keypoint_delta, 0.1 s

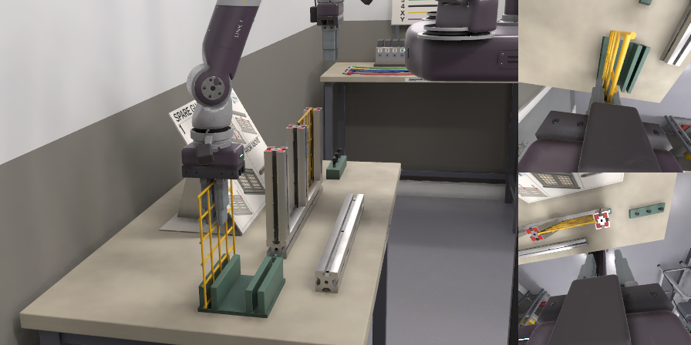R 164 190 1635, 0 100 0, 25 0 97, 36. L -85 391 1091, 0 100 0, 97 0 -25, 9. Base. Camera 537, -1 28 96, 100 3 0

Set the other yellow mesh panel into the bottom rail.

R501500500499500500499500500 L500464500490501502507501498 B500500500
